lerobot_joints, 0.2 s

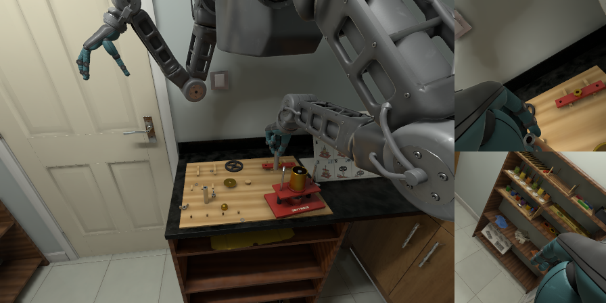R joints 10 11 -9 144 7 -115 16, 412 -206 1342, 0 0 -100, 100 0 0, 96, tips 15 -12 123, 21 106 124, 4 106 125, -13 107 122. L joints -3 56 -105 137 -21 -46 8, -79 56 1088, -1 -1 -100, 8 100 -1, 8, tips 16 -36 124, 24 -60 125, 6 -59 125, -10 -42 56. Torso joints 684. Base. Camera 295 580 1465, -29 -81 -51, -94 35 -2
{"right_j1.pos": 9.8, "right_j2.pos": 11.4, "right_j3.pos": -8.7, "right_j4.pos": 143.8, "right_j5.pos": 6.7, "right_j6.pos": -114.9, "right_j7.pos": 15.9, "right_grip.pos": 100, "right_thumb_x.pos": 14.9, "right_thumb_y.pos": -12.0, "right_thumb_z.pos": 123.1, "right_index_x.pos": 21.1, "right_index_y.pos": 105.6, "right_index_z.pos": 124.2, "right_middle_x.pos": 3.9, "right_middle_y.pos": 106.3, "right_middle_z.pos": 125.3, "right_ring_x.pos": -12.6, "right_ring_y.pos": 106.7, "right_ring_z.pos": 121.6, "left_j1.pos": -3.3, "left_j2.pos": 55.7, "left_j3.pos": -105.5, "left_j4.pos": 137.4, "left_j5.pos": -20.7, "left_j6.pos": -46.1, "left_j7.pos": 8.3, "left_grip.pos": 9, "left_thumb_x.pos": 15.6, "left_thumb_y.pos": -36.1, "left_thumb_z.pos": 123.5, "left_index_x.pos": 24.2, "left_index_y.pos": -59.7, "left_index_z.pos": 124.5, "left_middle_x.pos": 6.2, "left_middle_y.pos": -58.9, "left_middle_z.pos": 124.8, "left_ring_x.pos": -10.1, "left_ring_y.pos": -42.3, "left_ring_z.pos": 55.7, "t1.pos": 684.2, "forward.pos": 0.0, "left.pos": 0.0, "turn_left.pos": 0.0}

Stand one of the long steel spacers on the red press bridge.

{"right_j1.pos": 9.8, "right_j2.pos": 11.4, "right_j3.pos": -8.8, "right_j4.pos": 143.8, "right_j5.pos": 6.6, "right_j6.pos": -114.9, "right_j7.pos": 15.9, "right_grip.pos": 100, "right_thumb_x.pos": 14.9, "right_thumb_y.pos": -12.0, "right_thumb_z.pos": 123.1, "right_index_x.pos": 21.1, "right_index_y.pos": 105.6, "right_index_z.pos": 124.3, "right_middle_x.pos": 3.9, "right_middle_y.pos": 106.3, "right_middle_z.pos": 125.3, "right_ring_x.pos": -12.6, "right_ring_y.pos": 106.7, "right_ring_z.pos": 121.6, "left_j1.pos": -10.8, "left_j2.pos": 57.7, "left_j3.pos": -107.8, "left_j4.pos": 139.0, "left_j5.pos": -31.5, "left_j6.pos": -47.6, "left_j7.pos": 10.7, "left_grip.pos": 0, "left_thumb_x.pos": 16.5, "left_thumb_y.pos": -50.1, "left_thumb_z.pos": 119.2, "left_index_x.pos": 22.7, "left_index_y.pos": -52.7, "left_index_z.pos": 122.0, "left_middle_x.pos": 5.9, "left_middle_y.pos": -52.2, "left_middle_z.pos": 121.9, "left_ring_x.pos": -10.1, "left_ring_y.pos": -42.0, "left_ring_z.pos": 56.4, "t1.pos": 684.2, "forward.pos": 0.0, "left.pos": 0.0, "turn_left.pos": 0.0}
